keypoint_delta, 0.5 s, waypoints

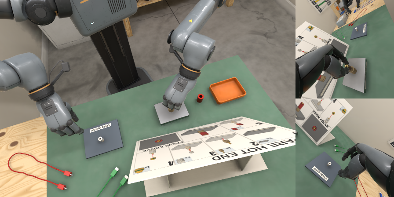R -297 505 175, 1 100 -5, 43 -5 -90, 20, tips 17 21 124, 26 71 125, 6 44 75, -13 40 67. L 26 566 268, -3 100 -3, 59 4 80, 0, tips 16 -35 122, 24 -58 125, 6 -44 66, -13 -41 59. Base. Camera 653, -10 88 46, 99 11 0

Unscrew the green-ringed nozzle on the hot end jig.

R500500500498500504502500496t500500500i500499500m500500500r500500500 L495500505492501500528501494t503489496i499512495m500499497r500499498 B500500500
